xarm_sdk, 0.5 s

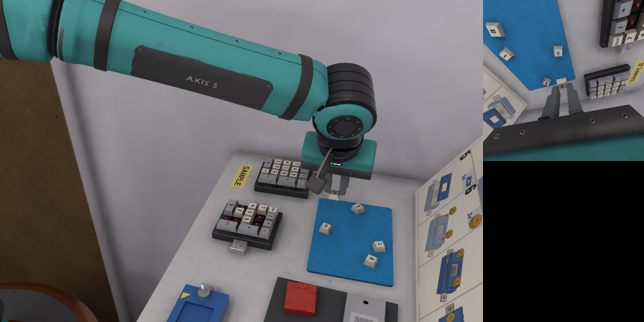R 762 144 70, 10 36 -93, -96 27 0, 15. Camera 623 -497 566, -4 82 -57, 100 3 -1
arm.set_servo_cartesian([761.7, 144.2, 70.4, 180.0, 21.8, -105.8])
arm.set_gripper_position(117)

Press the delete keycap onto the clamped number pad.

arm.set_servo_cartesian([631.2, 123.3, 86.4, 179.9, 21.8, -105.8])
arm.set_gripper_position(87)
